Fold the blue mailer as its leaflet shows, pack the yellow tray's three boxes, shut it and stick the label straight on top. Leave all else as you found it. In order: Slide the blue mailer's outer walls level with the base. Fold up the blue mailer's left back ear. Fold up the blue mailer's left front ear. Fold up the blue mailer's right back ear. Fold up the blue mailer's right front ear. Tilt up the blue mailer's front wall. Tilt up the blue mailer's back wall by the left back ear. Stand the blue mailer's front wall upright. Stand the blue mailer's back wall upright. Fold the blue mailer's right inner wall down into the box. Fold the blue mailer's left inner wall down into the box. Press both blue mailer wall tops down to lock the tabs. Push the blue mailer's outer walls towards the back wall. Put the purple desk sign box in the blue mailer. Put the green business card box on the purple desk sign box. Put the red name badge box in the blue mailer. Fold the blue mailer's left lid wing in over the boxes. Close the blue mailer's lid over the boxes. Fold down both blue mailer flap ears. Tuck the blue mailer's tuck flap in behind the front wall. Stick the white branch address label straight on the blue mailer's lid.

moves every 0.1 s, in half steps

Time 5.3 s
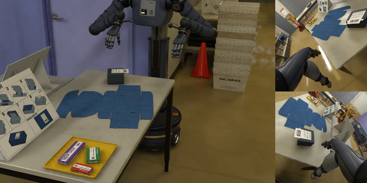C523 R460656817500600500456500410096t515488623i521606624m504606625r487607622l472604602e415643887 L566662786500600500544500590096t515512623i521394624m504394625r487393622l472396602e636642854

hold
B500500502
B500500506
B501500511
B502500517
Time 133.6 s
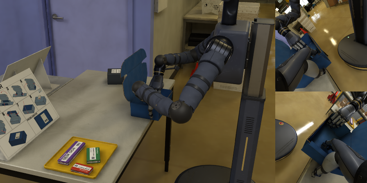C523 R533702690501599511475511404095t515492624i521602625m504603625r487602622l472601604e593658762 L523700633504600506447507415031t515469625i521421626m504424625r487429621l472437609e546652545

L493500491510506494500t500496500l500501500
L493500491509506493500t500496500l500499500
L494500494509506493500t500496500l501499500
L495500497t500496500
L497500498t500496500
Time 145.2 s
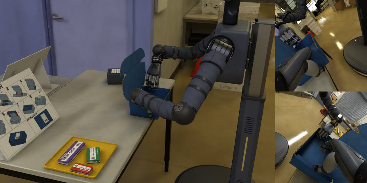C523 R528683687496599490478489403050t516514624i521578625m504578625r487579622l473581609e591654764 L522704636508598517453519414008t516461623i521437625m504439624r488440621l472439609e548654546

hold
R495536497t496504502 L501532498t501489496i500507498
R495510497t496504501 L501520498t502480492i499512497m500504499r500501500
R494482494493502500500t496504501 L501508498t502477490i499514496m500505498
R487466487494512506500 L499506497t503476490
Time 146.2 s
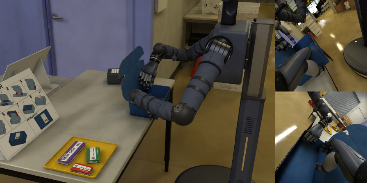C523 R518675672486599492458487410047t514516625i521578625m504578625r487579622l473581609e581656756 L521704635510598519453522415006t516459623i521437625m504439624r488441621l472439609e549654545

R451498418504518509500
R457500416502516508500
R461504414501510505500
R463506413
R463508413
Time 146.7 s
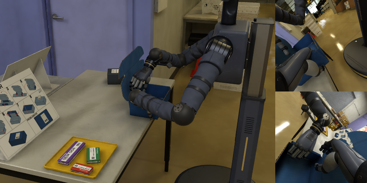C523 R505675647480598496449486415048t515515624i521578625m504578625r487579622l473581609e567658735 L521704635510598520453522415006t516459623i521437625m504439624r488441621l472439609e549654545

R467512418
R481518447
R492522479
R497522498 Lt502478490r500503499
R499514502
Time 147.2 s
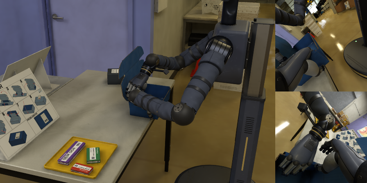C523 R501680637480598496449486415048t515515624i521578625m504578625r487579622l473581609e563659724 L521704636510598520453522415006t516459623i521437625m504439624r488441621l472439609e549654545

hold
R500504500
hold
hold
L503506502496500500500
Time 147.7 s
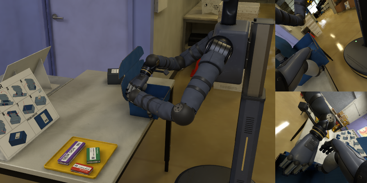C523 R501681637480598496449486415048t515515624i521578625m504578625r487579622l473581609e564659724 L521704635510598519453522414006t516459623i521437625m504439624r488441621l472439609e549654545

L502506504492500502500
R502500501 L502506504489500503500
R502502501 L502506504489500503500
R502510501
R500518500
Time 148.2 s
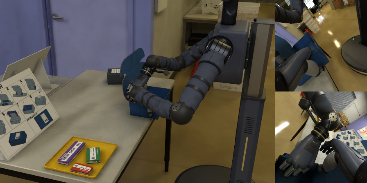C523 R502682637480598496449486415048t515515624i521578625m504578625r487579622l473581609e564659724 L521704636508599512453514413006t516459623i521437625m504439624r488441621l472439609e547654546

R498520499
R497518498
R498522496
R496526495t500500501
R496532495t501501501
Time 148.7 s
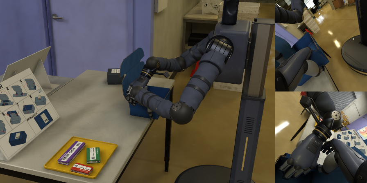C523 R501684636479598496449486415050t513514624i521578625m504578625r487579622l473581609e565660723 L522704636508599512453514413007t516460623i521437625m504439624r488441621l472439609e547654546

R495536497
Rt503503501
Rt504503502
Rt506504502
hold
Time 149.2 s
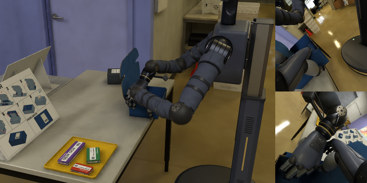C523 R501688636480598497449487415051t515512625i521578625m504578625r487579622l473581609e565661723 L521704636508599512453515413006t518459623i521436625m504440624r488443620l472439609e547654546

Rt502505499i500498500m500499500r500494500l500494500 Lt499478489i499516494
Rt501510499i500496500m500498500
R499498497t501514497i500493499m500497499
R501484498t501511498i500496499
R500468500t501509499i500497500m500497500r500497500l499497500
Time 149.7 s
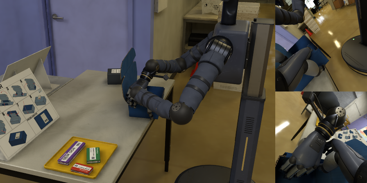C523 R501686637480598496449486415040t515519624i521572624m504576624r487573622l473575609e566661723 L521704636508599512453515413006t518459623i521436625m504440624r488443620l472439609e547654546

R493462500t501504500r500497500l499497500
R487466499t501502500i500500501
R488480500i500499500m500498500r500497500l500497500
Rt500495500i501505500m500503500r500507500l500507500
Rt500493500i501506500m500505500r500509500l499509500
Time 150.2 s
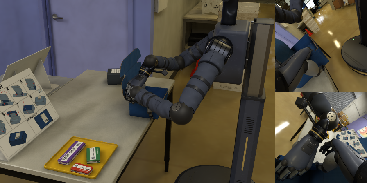C523 R499681637480598496449486415040t515520624i521574625m504575625r487573622l473575609e563659723 L522704636508599512453514413006t517459622i521436625m504439624r488442621l472439609e547654546

Rl499510500
Ri500503500l500507500
Rl500505500 Lt499479490r500502499
L500500500500500500500
hold
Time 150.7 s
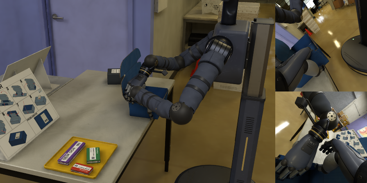C523 R499681637480598496449486415049t515515624i521578625m504579625r487579622l473584609e563659723 L521704636508599512453514413006t517459622i521436625m504439624r488442621l472439609e547654546

Rl499501500
Rl499500500
Rl499499500
R500500500
Rl499499500 L501506503
L501508503500502500500
